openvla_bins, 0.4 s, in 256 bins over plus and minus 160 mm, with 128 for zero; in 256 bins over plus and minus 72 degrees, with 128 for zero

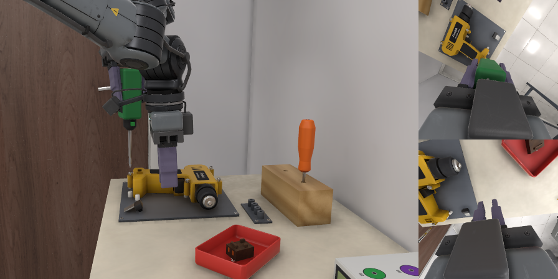R -72 68 695, 3 97 22, 20 21 -96, 18. L -170 -93 854, 14 98 -10, -86 7 -51, 46. Base. Camera 297, 2 -98 -19

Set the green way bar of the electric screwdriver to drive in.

126 130 126 127 129 130 49 127 130 129 128 128 128 100 128 128 128
